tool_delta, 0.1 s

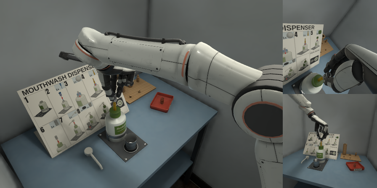R -93 489 616, 0 100 -1, 34 1 94, 8, tips 21 51 176, 34 81 178, 8 79 177, -15 61 80, -31 59 72. Camera 733, 2 62 79, 100 -3 0

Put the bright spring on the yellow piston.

R500500511500500500492t502516495i498490497m500494497r500500500l501499501
